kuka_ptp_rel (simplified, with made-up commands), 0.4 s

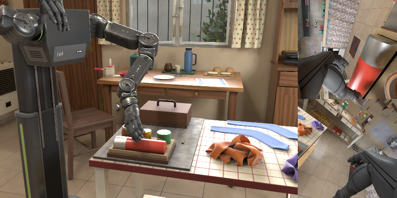R joints 25 115 0 124 105 -66 33, 398 -351 1283, 0 0 -100, 100 0 0, 81, tips 13 -10 103, 18 89 104, 3 90 105, -11 90 102, -24 88 86. L joints 76 14 -119 95 11 -41 42, 505 -58 877, 55 13 -82, -23 97 0, 66, tips 12 1 104, 18 -79 105, 3 -78 105, -11 -79 102, -23 -80 90. Torso joints 812. Base. Camera 1036 -952 1305, -47 84 -26, 88 48 0

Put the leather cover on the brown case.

R: PTP_REL {A1 -0.08, A2 0.01, A3 0.05, A4 -0.04, A5 0.01, A6 0.02, A7 -0.01}
L: PTP_REL {A1 3.49, A2 1.10, A3 0.99, A4 3.77, A5 3.99, A6 -1.53, A7 -1.76}
L: GRIP(66.0)
